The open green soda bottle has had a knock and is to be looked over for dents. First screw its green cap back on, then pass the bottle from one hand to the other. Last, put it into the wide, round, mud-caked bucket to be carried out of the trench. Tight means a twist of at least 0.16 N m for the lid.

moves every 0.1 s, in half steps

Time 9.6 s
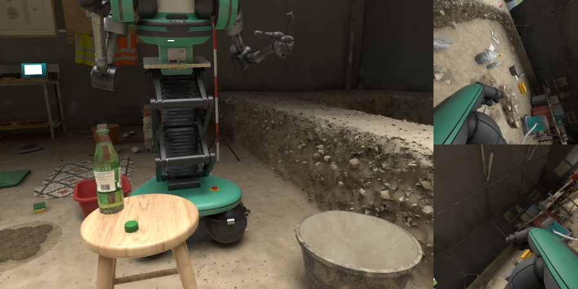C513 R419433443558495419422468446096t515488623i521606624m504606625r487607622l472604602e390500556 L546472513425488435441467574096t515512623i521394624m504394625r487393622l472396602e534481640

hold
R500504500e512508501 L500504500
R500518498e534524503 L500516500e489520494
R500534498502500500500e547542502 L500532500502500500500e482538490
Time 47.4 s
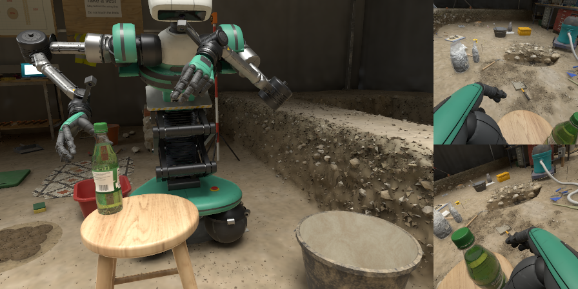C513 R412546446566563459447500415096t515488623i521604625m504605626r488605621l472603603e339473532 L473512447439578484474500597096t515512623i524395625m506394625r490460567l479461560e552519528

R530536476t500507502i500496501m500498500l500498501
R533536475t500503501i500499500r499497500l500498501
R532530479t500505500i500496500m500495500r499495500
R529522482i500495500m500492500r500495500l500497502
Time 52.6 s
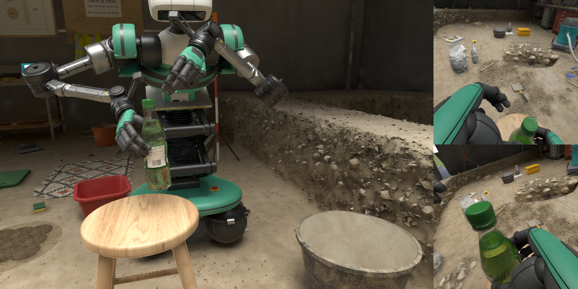C513 R454544443574563475467501406054t515516624i520585625m504584626r488578621l472580610e352501513 L468507445439578484475500597056t515488625i524418625m506418625r490460566l479461560e548516522

L488510499
L474524498t500499500
L464534498i500501500m500501500
L464536498t500498500i500502500m500502500
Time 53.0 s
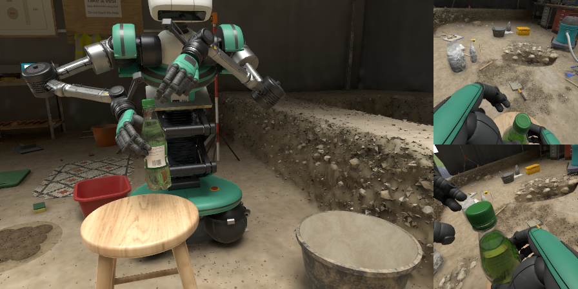C513 R454544443574563475467501406054t515516624i520585625m504584626r488578621l472580610e352501513 L462512444439578484474500597055t515488625i524418625m506418625r490460566l479461560e545518522

L470530497t500495500r500500499l500500499e484506498
L478524497t500498500i500502500m500502500
L482518498t500496500i500503500m500502500
L484518500t500488498i500507499m500507499r500499498l500500498
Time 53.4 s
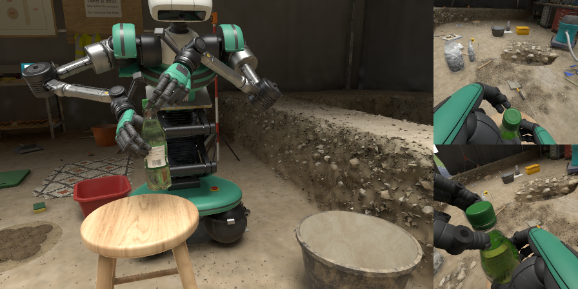C513 R454544443574563475467501406054t515516624i520585625m504584626r488578621l472580610e352500513 L457518444439578484474500597047t515483625i524422625m506421625r490460565l478461559e542520522

Rt502536490m501485497r500497500 L484516498t499500500i500501500m500501500r500500501l500500501
L486514497t500491498i500505499m500505499r500500499l501500500
L492508500t500504501i500499501m500500501r500500501l501500501
L498502502
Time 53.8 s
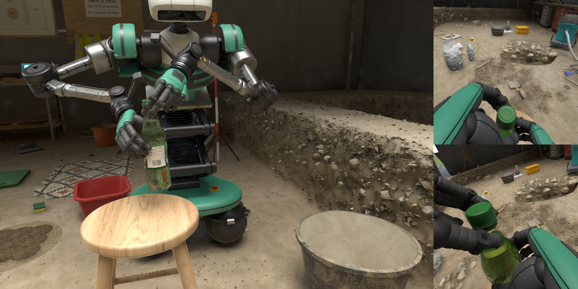C513 R454544443574563475467501406054t514516624i520585625m504584626r487579621l472580610e352500513 L455521443439578484474500597039t515479624i524425625m506425625r490460565l479461559e540521522

hold
Lt500497500i500504500m500503500
Lt500494500i500506500m500506500
Li500507500
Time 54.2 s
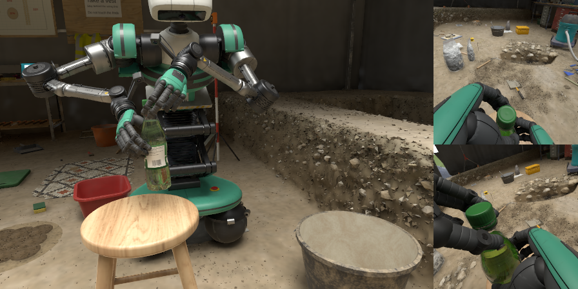C513 R454544443574563475467501406054t514516624i520585625m504584626r487579621l472580610e352500513 L455521443439578484474500597034t515477625i524428626m506428626r490460566l479461559e540521522

Lt500495500i500507500m500506500
Lt500495500i500507500m500506500
Lt500495500i500507500m500506500
Lt500495500i500507500m500500499
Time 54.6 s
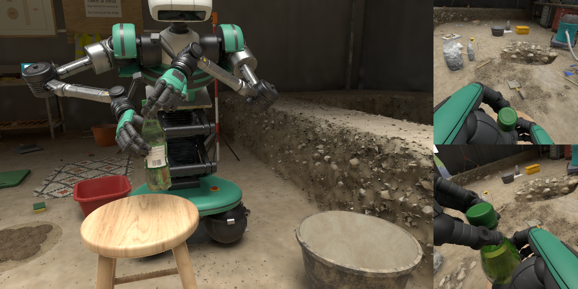C513 R454544443574563475467501406054t513516624i520584625m504584626r487579621l472580610e352501513 L455521443439578484474500597024t515473625i524436626m506433626r490460566l479461559e540521522

Lt500500499i500507499
Rt505536490i500479498 Li500507499
Lt500501500
Lt501489498i499503499m500504499r500500499l500500499
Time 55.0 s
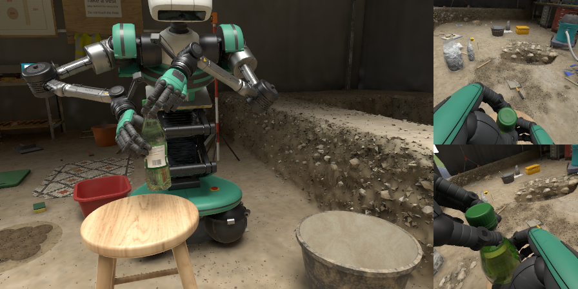C513 R454544443574563475467500406054t513516624i521584626m504584626r487579621l472580610e352500513 L455521443439578484474500597021t515473624i524443626m506432625r490460566l479461559e540521522

Lt501482496i499505498m500507498r500500497l500500497
hold
Lt501482495i498508497m500508498r500500497l501500497
Lt502480493i498510496m500509497r500500497
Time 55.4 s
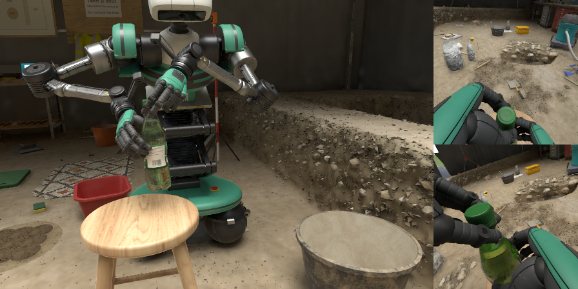C513 R454544443574563475467500406053t514516624i521584626m504584626r487579621l472580610e352501513 L455521443439578484474500597017t515470624i523443625m506433625r490460562l479461556e540521522

Rt506536489 Lt502479492m499510496l501499498
Lt502477492i498511496m499511496r500500497l500500498
R500498500t504528494i499485499m500489498r500497500 Lt502477492l500500498
Rt501510499i500495500m500496500r500499500 Lr500499497l500500498
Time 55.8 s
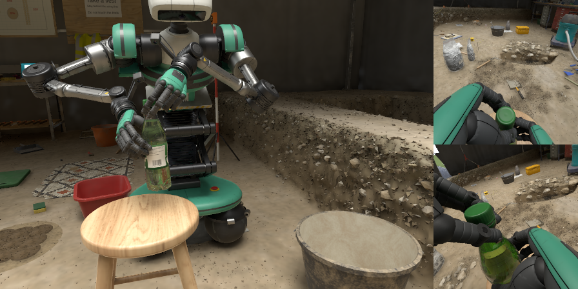C513 R455544443574563475467500405054t514515624i521584626m504584626r487578621l472580610e352501513 L455521443439578484474500597016t515469624i523443625m506434625r491460559l479461553e540521522

Rt499500500i500501500m500501500r500501500l500501500 Ll500499498
Rt500499500i500501500m500501500r500502500l500502500 Lr499499498
Rt500499500i500502500m500502500r500503500l500503500 Lt502478493i499509497r499499499l500499499
Rt501499500i500502500m500502500r500503500l500503500
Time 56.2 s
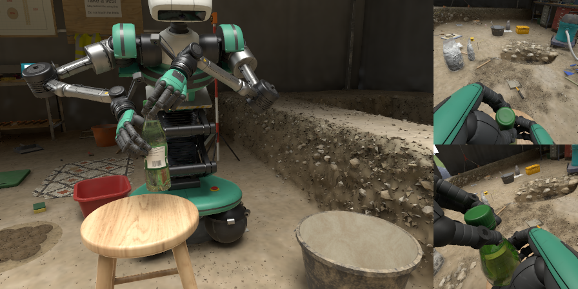C513 R454544443574562475467500406060t513512625i521587626m504586626r487581621l472583610e352501513 L455521443439578484474500597016t515470624i524444625m506434625r490459557l479459552e540521522

Rt501495500i500505500m500505500r500506500l500506500
Rt502487499i500510500m500511499r500511500l501507499 Lt502478492r500499499l500499499
Rt501487500i500511500r500511500l501507498
Ri500505500m500505500l500507498 Lt502489495i498507497m500505498r500498499
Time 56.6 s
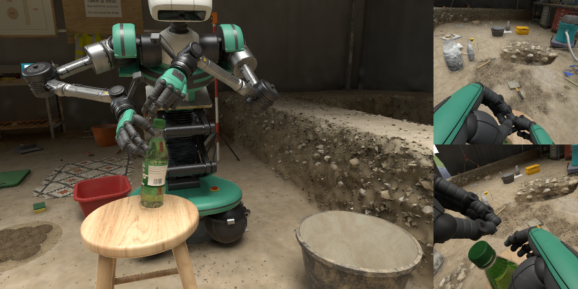C513 R454544443574562475467500406083t515499624i521598626m504597625r487593622l473591608e352500513 L455520443439578484474500597000t515455620i523448624m506444621r490458556l478458551e540521522

R497500503i500501500m500501500r500505500l499507498 Lt502487495i498509497m500504500
R484498509i500498500m500499500 Lt500511505i501497502m501494505r500502510l501503509
R482496508i500498500 Lt500507505i501500502m501498504
Lt500504503i500502501m501500502r500502508
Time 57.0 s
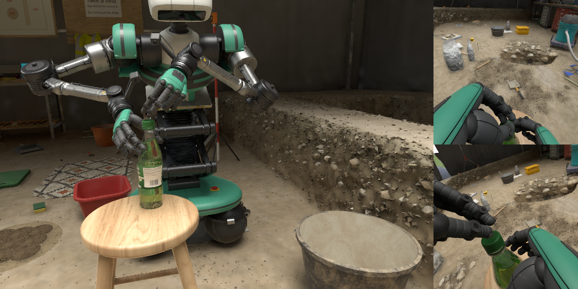C513 R452544444574562475467500406084t514498625i521596626m504596625r487596622l472595607e350499515 L455520443439578484474500597002t515461624i524447626m506442625r490460565l479461559e540521522

Lt500497501m500504500
Lt500496500m500505500
Lm500505500
Lm500503500
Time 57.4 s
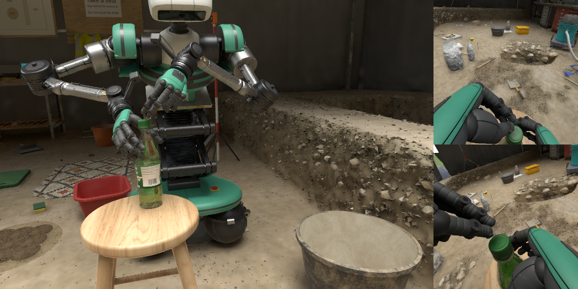C513 R452544444574563475467500406084t514498625i521596626m504596625r487596622l472595607e350499515 L455521443439578484474500597000t514459625i524449626m507447625r490460566l479461560e540521522

Lt502486495i498507497m499505497r500500499l500499499
Lt503475489i497512495m499509494r500500497l500500497
Ll501500497
Lt502487495i498507497m500504498r500500497l501499497
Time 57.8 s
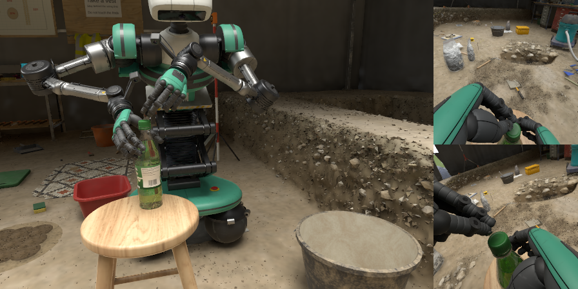C513 R452544444574563475467500406084t514498625i521596626m504596625r487596622l472595607e350499515 L455521443439578484474500597000t515454623i524450625m507448624r490460563l479461557e540521522

Lt501498499i499502499m499500500r500500497l501499497
Lt501499499i499501499m499499500r500500497
Li500501500m499499500r500500497l500500498
Lr500499499l499499499
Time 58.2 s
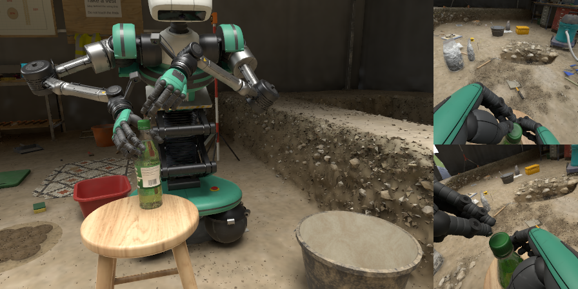C513 R452544444574563475467500406084t514498625i521596626m504596625r487596622l472595607e350499515 L455521443439578484474500597000t515456623i524449626m506446625r490460560l479460554e540521522

Lm500501500
Ll500500501
Li499502499
hold
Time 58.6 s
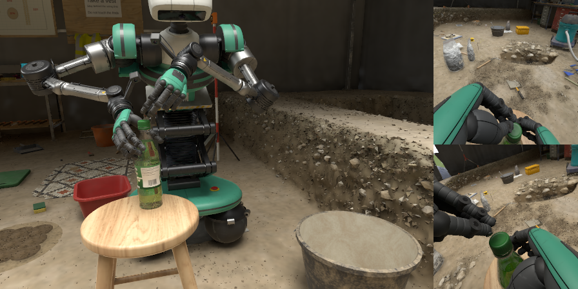C513 R452544444574563475467500406084t514498625i521596626m504596625r487596622l472595607e350499515 L455521443439578484474500597000t515456624i524449626m506447625r490459560l478460554e540521522

Li499502499r500500501
hold
hold
hold
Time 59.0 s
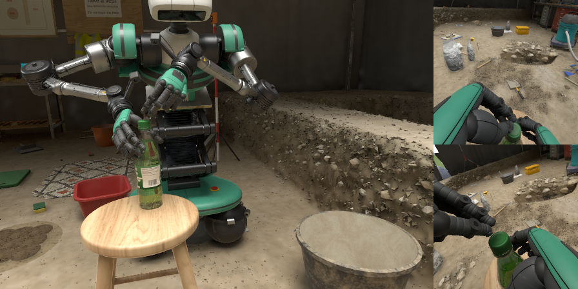C513 R452544444574563475467500406084t514498625i521596626m504596625r487596622l472595607e350499515 L455521443439578484474500597000t515456624i524449625m506447625r490459561l479460555e540521522

R498500502t501499500i500502500m500501500r501502500l500503499
R492510500t501495500i500505500m500505500r501505500l500506497 L505490503501500496500t501501500i500498500m501498500l500500501
R486520497t500496500i500503500m500503500r500503500l500504498 L511480505501500494500t501515502i502487502m501486502r500500502l500500502
R486530497t500497500i500502500m500503500r500503500l500503499 L518470504502500490500t501528501i502474501m501475501r499499503
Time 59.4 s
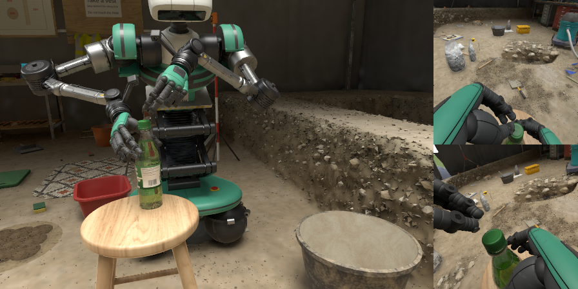C513 R450547443574563475467500405092t515493625i521600626m504600625r488600622l472600605e349499516 L457518444442580484474500597010t515465625i525441627m507438626r490459562l478460556e540520522

R492536500t500502500i500499500m500498500r500499500l500499500 L523464505503500486500t500529500i501473500m500479500r499499503l500500502
R496538501500500502500t500504501m500499500r500498500l500498501 L525460508503500486500i499482498m500484499r500500502l500500502
R500534502t500513502i500494501m500496500r500495500l500497502 L523464507505500487500i498492499r500500502
R500528500t500502499i500498499m500496500l500498501 L518472504504500491500r500501501
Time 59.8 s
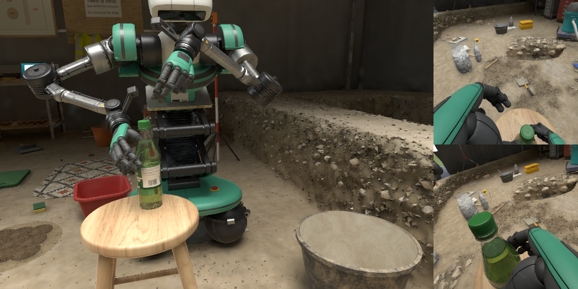C513 R449555444573563475467500405081t515501626i521597626m504597625r488597622l472596606e350502516 L462511445450585487474500597055t515488624i524418626m507418625r490459565l478460558e541515518

R500522500t500500499i500498499m500495500r500496500l500498501 L512478503502498492500i499499500r500501501l501500501
R500512500t500498498i500499499 Lr500501501
R500504502t500504500i500498500 L502494502l500501501
Rt500518501i500491501m500494500 Ll500501501
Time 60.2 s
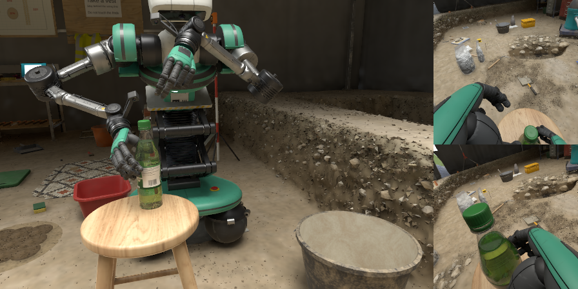C513 R449558443573563475467500405079t515501624i521595625m504593625r488594622l472595607e351504517 L463509445452587487474500596056t515489624i524418626m507417625r490460566l479460559e541512517

Rt500503500i500496500m500497500r500497500l500498501
Rt500501499i500497499m500495500r500495500l500496502 L500500500
Rt500499499i500498499m500495500r500495500l500496502
Ri500495500m500495500r500495500l500496501
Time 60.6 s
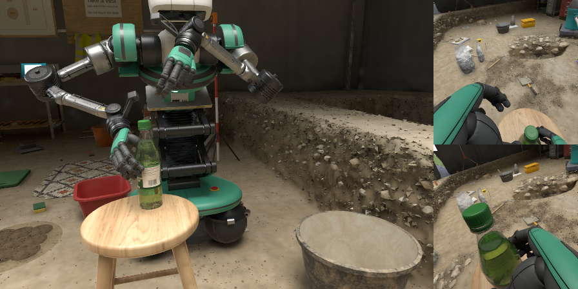C513 R449558443573563475467500405065t515508624i521588625m504587625r488589622l472591609e351504517 L463509445452587487474500596056t515489624i524418626m507417625r490460566l478461560e541512517

Rt500504500i500494500m500495500r500495500l500494501
Rt500504500i500494500m500501500r500495500l500497500
Rt500504500i499500500m500501500r500495500l499500499
Rt500501500i500499500m500499500r500494500l499502498
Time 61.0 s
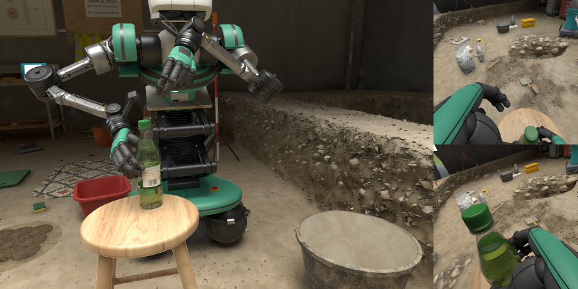C513 R449558443573563475467500405060t515511624i521585625m504586625r488584622l473582611e351504517 L463509445452587487474500596056t515489624i524418626m507417625r490460566l478461560e541512517

Rt501515499i500490500m500494500l499498498
Rt502528495i500482498m500490498
Rt502536491i499478497m500489498
hold
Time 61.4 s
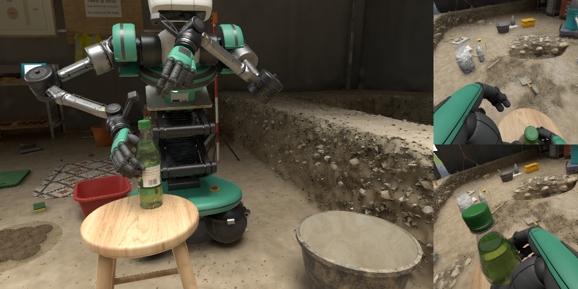C513 R449558443573563475467500405054t515514624i521583625m504584625r488580622l472580609e351504517 L463509445452587487474500596056t515489624i524418626m507417625r490460566l478461560e541512517

Rt503536490i500476496m500487498r500496500l500498500
R500498500i500476496r500494499
hold
R500496500
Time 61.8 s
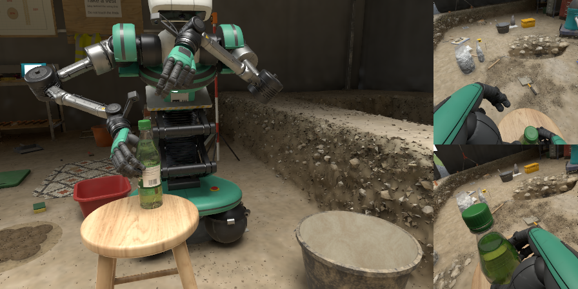C513 R449558443573563475467500405053t515514624i521582625m504583625r488578621l472579609e351504517 L463509445452587487474500596056t515489624i524418626m507417625r490460566l478461560e541512517

R500488500
R500478500
R504466501
R508464502
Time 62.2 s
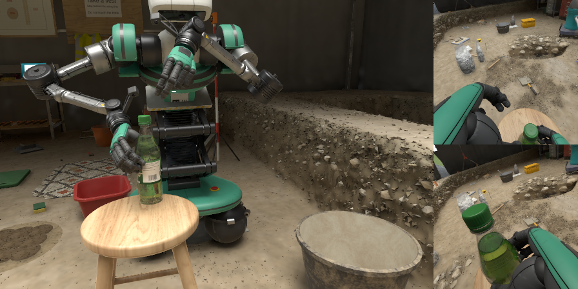C513 R450553443573563475467500406053t515514624i521582625m503583625r487578621l472579609e350502516 L463509445452587487474500596056t515489624i524418626m507417625r490460566l478461560e541512517

R512464503
R516466502
R518472502e507496487
R516480502e505496489
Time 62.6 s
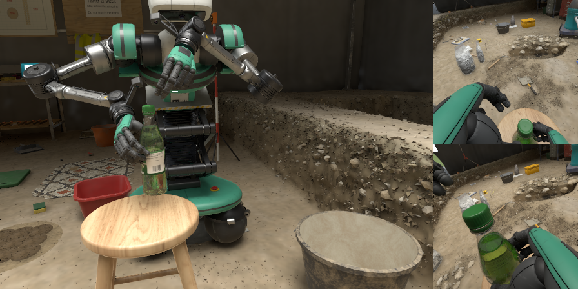C513 R453548443573563475467500406053t515514624i521582625m503583625r487578621l472579609e351501515 L463509445452587487474500596056t515489624i524418626m507417625r490460566l478461560e541512517

R508488502
hold
hold
L493516503t500499500m500501500
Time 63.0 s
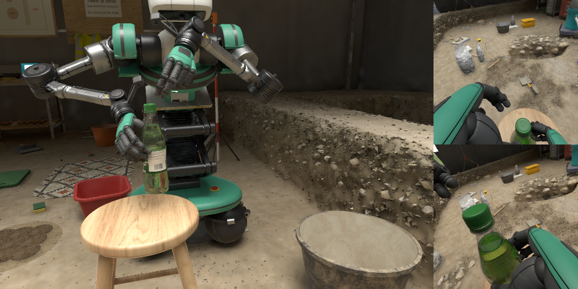C513 R454547443573563475467500406053t515514624i521582625m503583625r487578621l472579609e352501514 L463509445452587487474500596056t515489624i524418626m507417625r490460566l478461560e541512517

L485534501500502500500t500498500i500502500m500502500
L482540500t500495500
L484534500t500498500i500502500m500502500e499510506
L485528501t500494500i500503500m499503500
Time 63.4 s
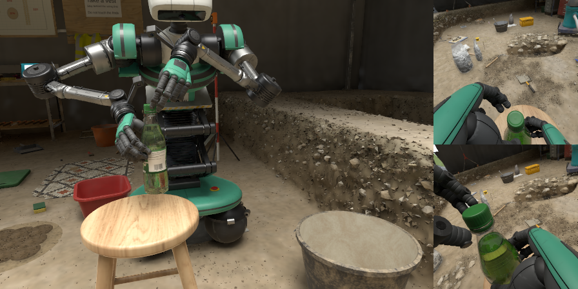C513 R454547443573563475467500406053t515514624i521582625m503583625r487578621l472579609e352501514 L460517445452587488475500597051t515486624i524420626m507419625r490460566l478461560e540515518

L488524499t501484498i499508499m499508498r500500497l501500498
L488522499t500497500i500504500m500504500r500500501l501500500
L490520500t500491499i500506499m500506499r500500499l500500499
L494512501t499506501i500499500m500499501r500500501l500500501
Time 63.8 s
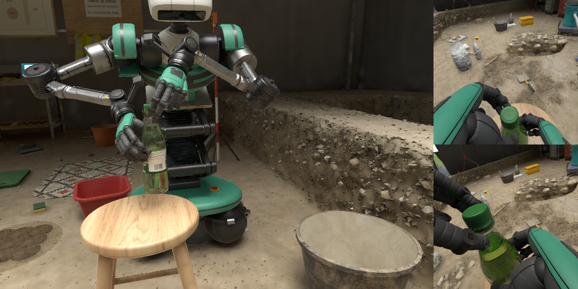C513 R454547443573563475467500406053t515514624i521582625m503583625r487578621l472579609e352501514 L457522444452587488474500597036t516477624i524426625m506426625r490460565l479461559e539517519

hold
Lm500498501r500500501
Lt500498500i500502500m500503500
Rt502536490m501488498 Lt500495500i500504500m500505500
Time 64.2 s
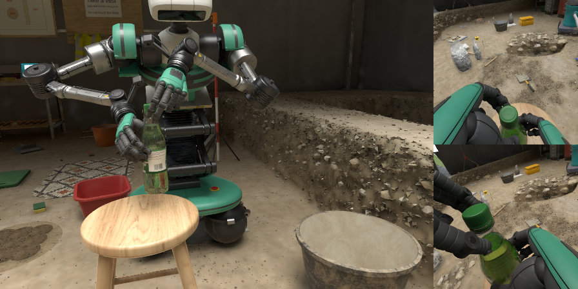C513 R454547443573563475467500406053t515514624i521582625m503583625r487578621l472579609e352501514 L457523444452587487474500597041t515481624i523425625m506425625r490460566l479461559e539517519

Lt500495500m500505500
Lt500496500i500504500m500505500
Lt500496500i500504500m500505500
Lt500496500i500504500m500505500
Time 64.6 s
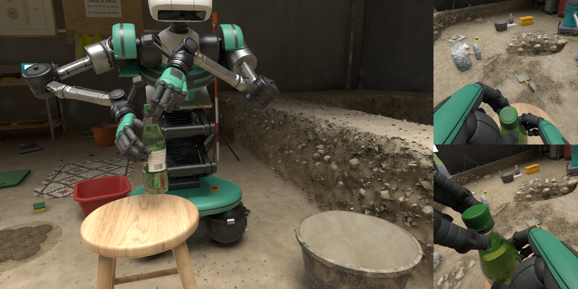C513 R454547443573563475467500406053t514514624i521582625m504583625r487578621l472579609e352501514 L457522444452587487474500597027t515474624i523431625m506433625r490460566l479461560e539517519

Lt500496500i500504500m500505500
Lt500496500i500504500m500505500
Lt500499500i500504500m501500500
Lt500501500i500504501m500499500
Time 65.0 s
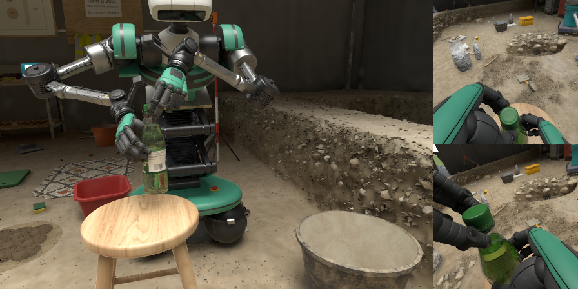C513 R454547443573563475467500406053t514514624i521582625m504583625r487578621l472579609e352501514 L457522444452587487474500597023t515473625i524435625m507435626r490460566l479461560e539517519

Lt500492498i500502499m500505498
Lt502476492i499509496m499512495r500499498l500500498
Lt503470489i498512495m499515494r500500497l501500497
Lr500500497
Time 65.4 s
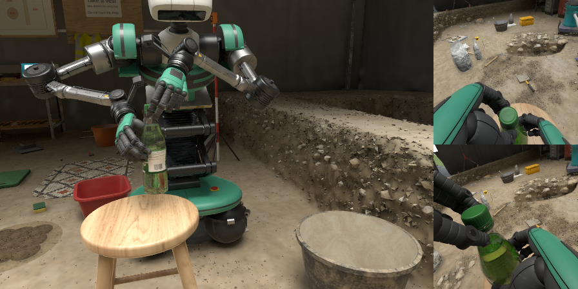C513 R454547443573563475467500406053t514515624i521582625m504583625r487578621l472579609e352501514 L457522444452587487474500597019t515470624i523437625m506436625r490460564l479461557e539517519

Lr500500497l501499497
Rt505536490 Lt504470487i498514495m500517492r500500497
Lt504466485i498516494m499519491r500500497l500500498
Lt505465484i498517494m499520490r500500497l500500498
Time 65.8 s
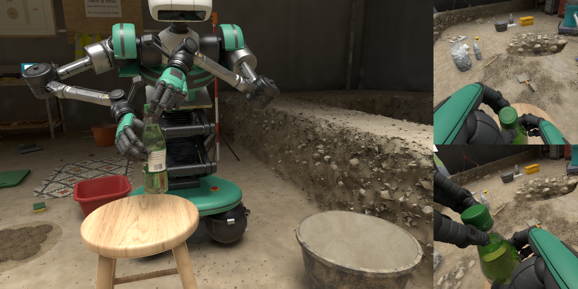C513 R454547443573563475467500406053t514514624i521582625m504583625r487578621l472579609e352501514 L457522444452587487474500597018t514469624i523437625m505436626r490460560l479460554e539517519

Ll500500498
L500498502t506463483m500521490r500499497l500499498
L500494502i497517493l500499498
L500490502
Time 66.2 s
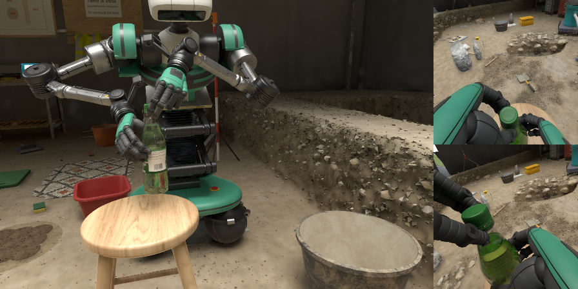C513 R454547443573563475467500406053t515514624i521582625m504583625r487578621l472579609e352501514 L457522444452587487474500597018t515469624i524437625m508436626r490459557l478459552e539517519

Li497518493r500499499l500499499
hold
hold
Lm497521489r499499499
